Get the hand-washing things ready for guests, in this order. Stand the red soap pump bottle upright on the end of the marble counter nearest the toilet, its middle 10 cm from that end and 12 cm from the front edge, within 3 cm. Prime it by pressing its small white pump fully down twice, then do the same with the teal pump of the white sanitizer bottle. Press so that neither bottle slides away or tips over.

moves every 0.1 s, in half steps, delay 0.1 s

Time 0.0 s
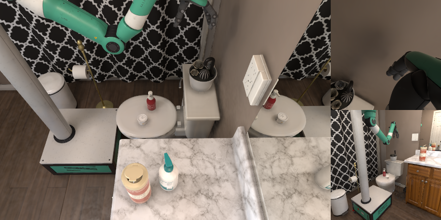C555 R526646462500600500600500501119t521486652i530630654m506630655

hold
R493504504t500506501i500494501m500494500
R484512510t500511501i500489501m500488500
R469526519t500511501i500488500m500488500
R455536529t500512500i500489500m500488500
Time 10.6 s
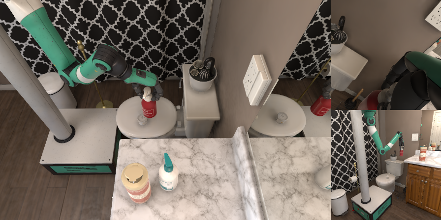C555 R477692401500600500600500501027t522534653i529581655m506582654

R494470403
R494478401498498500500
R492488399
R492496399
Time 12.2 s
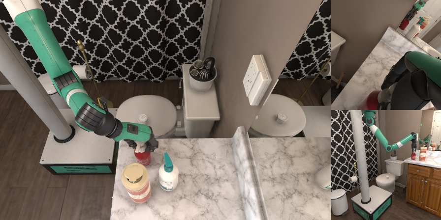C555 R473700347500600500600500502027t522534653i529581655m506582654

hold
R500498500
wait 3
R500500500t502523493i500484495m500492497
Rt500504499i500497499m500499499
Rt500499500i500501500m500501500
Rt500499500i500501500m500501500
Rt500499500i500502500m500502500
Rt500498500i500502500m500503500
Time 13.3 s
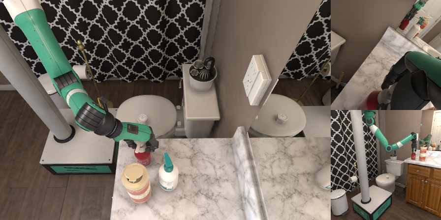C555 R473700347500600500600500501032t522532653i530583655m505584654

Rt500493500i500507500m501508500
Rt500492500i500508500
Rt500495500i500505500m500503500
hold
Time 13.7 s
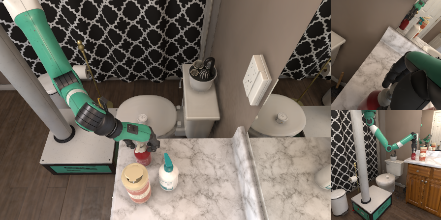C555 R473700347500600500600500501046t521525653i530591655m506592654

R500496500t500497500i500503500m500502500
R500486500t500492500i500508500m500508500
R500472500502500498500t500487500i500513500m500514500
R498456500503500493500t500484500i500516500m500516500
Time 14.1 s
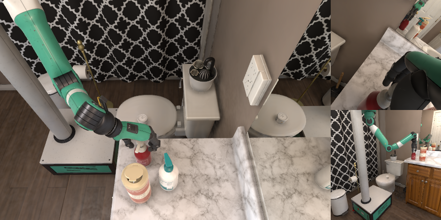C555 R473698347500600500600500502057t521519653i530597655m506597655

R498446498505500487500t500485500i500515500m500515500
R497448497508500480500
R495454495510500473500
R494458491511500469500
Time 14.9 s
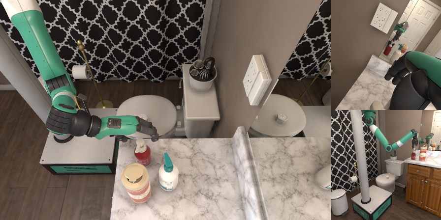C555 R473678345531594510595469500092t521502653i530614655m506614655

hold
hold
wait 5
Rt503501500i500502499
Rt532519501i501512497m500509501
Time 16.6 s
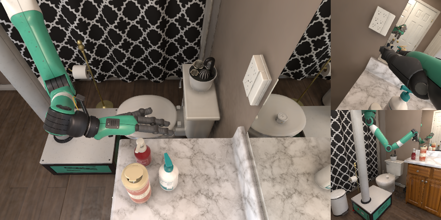C555 R473677345533594511594467500034t580624593i537674623m506684632

Rt479462516i491406529m501384489
Rt465450505i496415512m503400446
Rt463454493i499450499m502451442
Rt473470491i500482497
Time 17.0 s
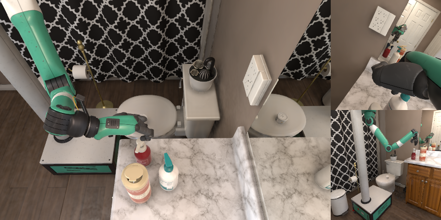C555 R473677345533594511594467500000t558587610i525584659m507565625

R500500500t488486496m501499491
Rm500500497
R500504500t498498498i500497499
R500516500i500496499
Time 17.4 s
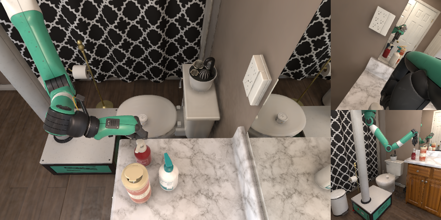C555 R473677345533594511594467500000t533556602i525567656m509554593

R500526500t497499498i501494498
R500532500
R500532500
R498532500i500499500
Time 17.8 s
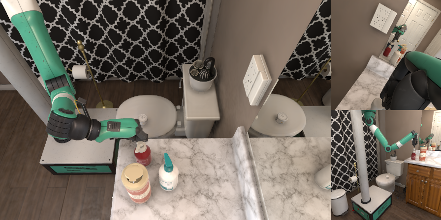C555 R473682345533594511594467500000t530555600i526560654m508554593

R498530502i500499500
R498534502i500498499
R498534502i500499500
R498530502
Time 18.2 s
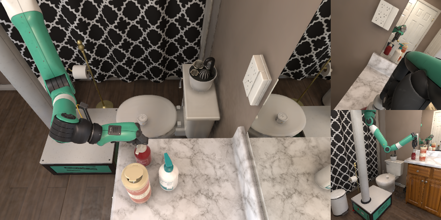C555 R472688345533594510594466500000t529555600i526560654m508554593

R498532502i500500501
R500532502i500498499
R500526502
R502512502
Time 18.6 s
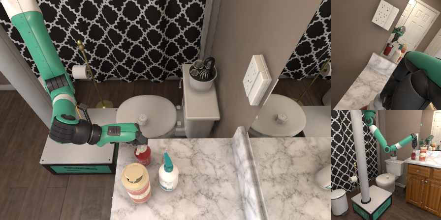C555 R472689345535593510594465500000t529555600i526561654m508554593

R502496502i500499500
R502482500i500500501
R502476500i500499500
R502478500
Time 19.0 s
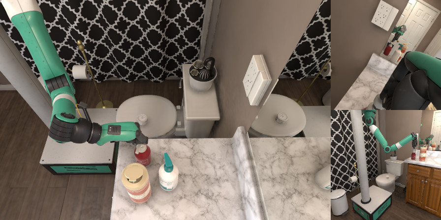C555 R472686345533594511594466500000t529554600i526560654m508554593

R502486500
R500496500
R500510500
R500522502
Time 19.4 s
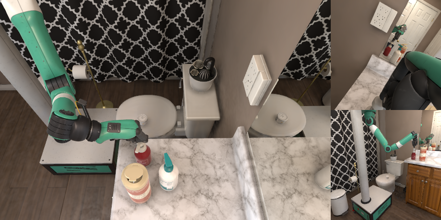C555 R472683345533594511594467500000t529555600i526559653m508554593

R498528502
R498532502
R498532502i500500501
R498532502
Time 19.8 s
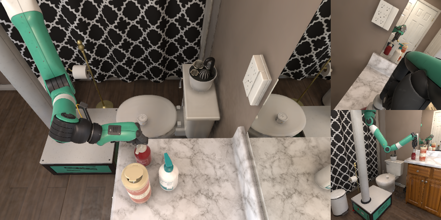C555 R472688345533594510594467500000t529555600i526560654m508554593

R500530502
hold
Ri500499500
hold
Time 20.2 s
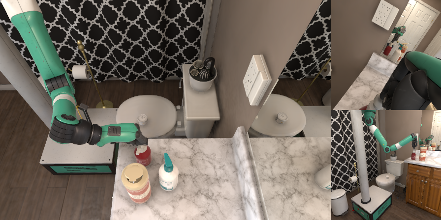C555 R472689345534593510594465500000t529555600i526560654m508554593

hold
Ri500499500
R500524502i500498500
R500512502
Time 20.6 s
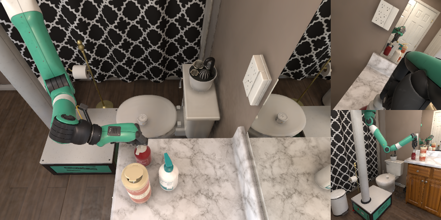C555 R472689345535593510594465500000t529555600i526560654m508554593

R502498502
R502480502i500497499
R504468499i501496499
R509458494
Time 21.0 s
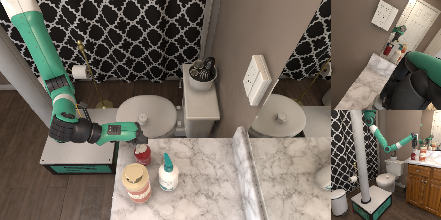C555 R472686345533594511594466500000t529555600i526560654m508554593

R514450489500504500500i500498499
R520450481500516500500i500501500
R526456478500526500500i500501500
R526468478500530500500
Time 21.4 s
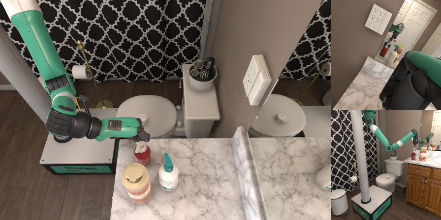C555 R475676342534594509594467494000t529555600i526558653m508554593

R526478478498534500500i500499500
R524486480498534500500
R524490480498534498500i499500500
R524494480498534498500
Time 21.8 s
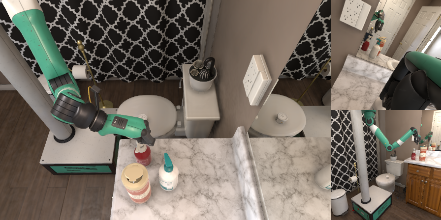C555 R481671337534594501590468472000t529555600i526559653m508554593

R524496480498534500500
R526498480500534500500i500499500
R528500477500534500500
R527500475498534500500i500501500
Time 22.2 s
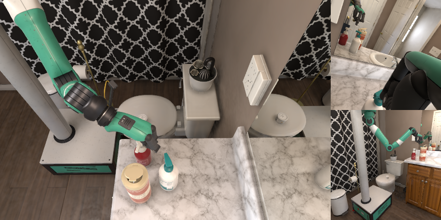C555 R487669332533594492580468449000t529555600i526560654m508554593

R531500475498534500500i500499500
R537504471498532500500i500499500
R536508469498526498500i500501500
R527512475498514498500i500499500
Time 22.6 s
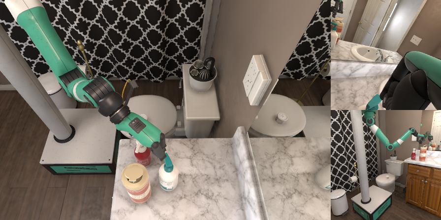C555 R494670326530594485565468431000t529554600i526560654m508554593

R519512483
R508508492498502500500
hold
hold
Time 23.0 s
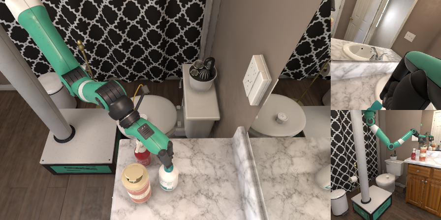C555 R498672322529594482560468427000t529555600i526559653m508554593

R500508500
R500518500
R500524500
R500524500
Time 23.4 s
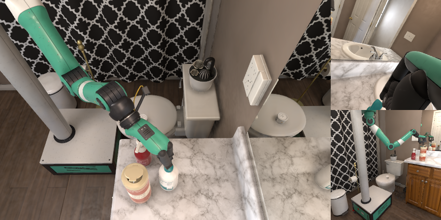C555 R498674322529594482560467427000t529555600i526559653m508554593

R500526500
R500530500
R498532502
R498536502
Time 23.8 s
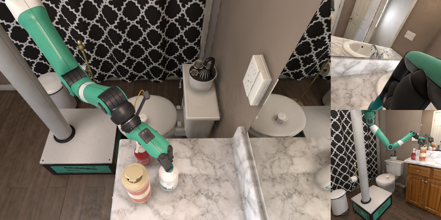C555 R498679321529594481560467427000t529555600i526559653m508554593

R498536502
R498536502
R500538500
R500534500
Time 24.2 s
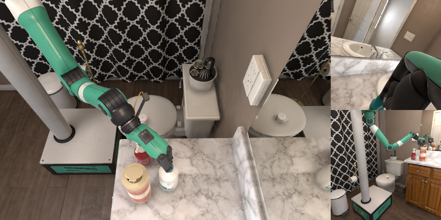C555 R498681322531593480560465428000t529555600i526560654m508554593

R500522500
R500508500
R502492500
R502480500i500499500
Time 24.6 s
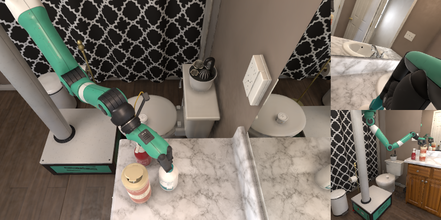C555 R498680322530593481560466428000t529555600i526560654m508554593

R502480500i500498499
R502482500i500499500
R500492500
R500504500i500501500
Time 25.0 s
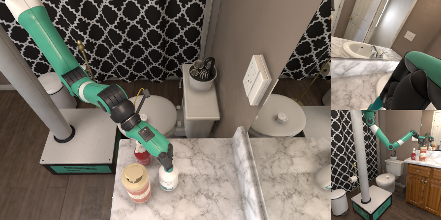C555 R498676322529594482560467427000t529554600i526559653m508554593

R500518500
R498528500
R498532500i500501501
R498536500i500499500
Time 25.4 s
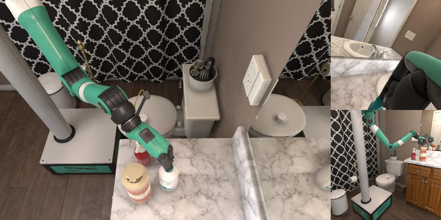C555 R498679322529594482560467427000t529555600i526560653m508554593

R498536502i500501501
R498534502i499500500
R500534500i500499500
hold
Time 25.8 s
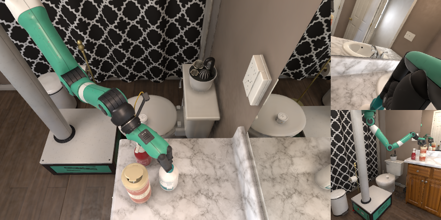C555 R498681322531593480560465428000t529555600i526561654m508554593

R498534500i500498499
hold
Ri500497499
R500534500i500501500
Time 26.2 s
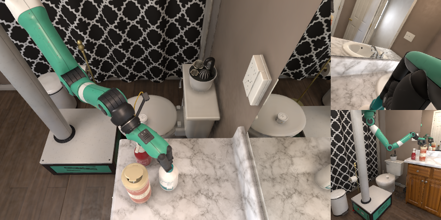C555 R498681322531593480560465428000t529555600i526560654m508554593

R500522500i500499500
R500508500i500497499
R502490498
R502474498i500499499
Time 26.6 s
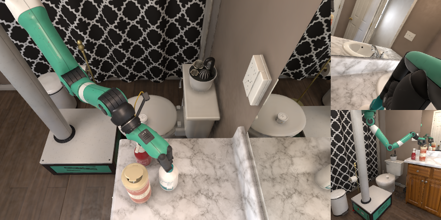C555 R498680322530593481560466428000t529555600i526560654m508554593

R500458498
R500440500i500499500
R497420505i500501501
R490408510i500501501
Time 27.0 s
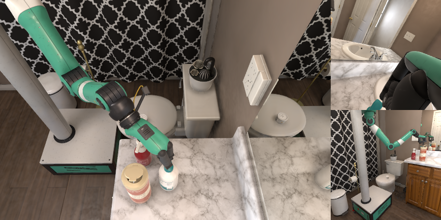C555 R498671321529594482560467427000t529555600i526558653m508554593

R478404521
R466412532
R460426540
R460442540
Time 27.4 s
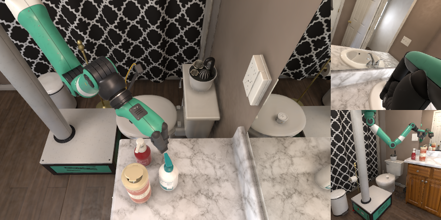C555 R493651326530594481560467427000t529555600i526560654m508554593

R466460532
R476474522
R488488511
R497496503
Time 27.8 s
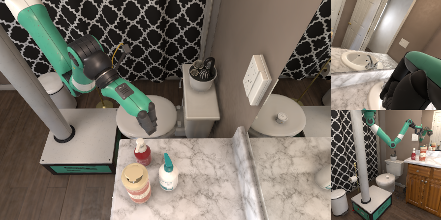C555 R486641333530594481560467427000t529555600i526560654m508554593

hold
hold
Rt500501502i499503501m500500501
Rt499499520i498520505m500501514
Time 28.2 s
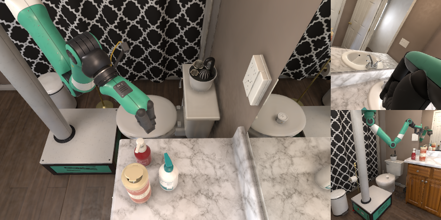C555 R486641334529594482560467427000t529555600i526560654m508554593

Rt496478545i499540505m498518541
Rt493444549i502555500m497545555
Rt494439530i505548496m498570542
Rt497456506i505531494m500548519
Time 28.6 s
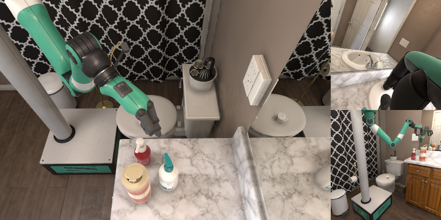C555 R486641334529594482560467427033t525532646i525599659m506572637

Rt499480497m501528501
Rm500513499
Rm500509499
hold
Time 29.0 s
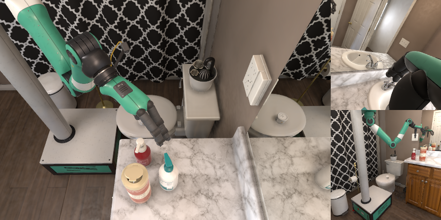C555 R486641334529594482560467427118t521487652i529626655m506626654

hold
hold
hold
hold
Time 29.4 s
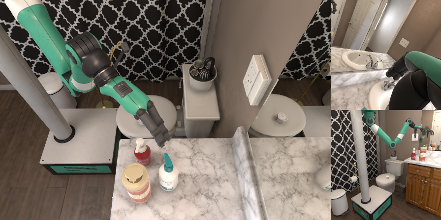C555 R486641334529594482560467427119t521486652i530626655m506630654

hold
hold
hold
hold
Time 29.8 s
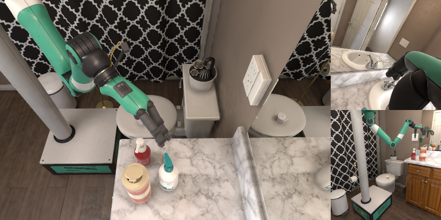C555 R486641334529594482560467427119t521486652i530626655m506630654

hold
hold
hold
hold
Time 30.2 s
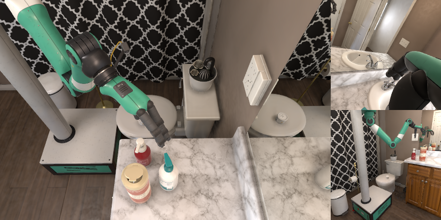C555 R486641334529594482560467427119t521486652i530626655m506630654

hold
hold
hold
hold
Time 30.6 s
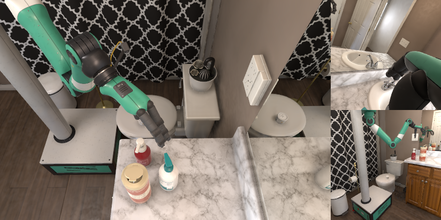C555 R486641334529594482560467427119t521486652i530626655m506630654

done
